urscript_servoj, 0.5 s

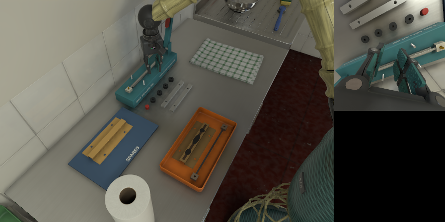R joints 145 28 7 95 -34 -55 69, 767 -413 119, 0 0 -100, 86 52 0, 31. Torso joints 608. Base. Camera 520 365 832, 15 -60 -78, -97 -23 -1
servoj([2.5375, 0.4907, 0.1146, 1.6573, -0.5874, -0.9544, 1.2046])
rq_move(185)
set_torso([0.608])
set_base([0.000, 0.000, 0.0000])

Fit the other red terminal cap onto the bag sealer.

servoj([2.5429, 0.2170, 0.0417, 1.7264, -0.2775, -0.8335, 1.9651])
set_base([0.000, 0.000, 0.0003])
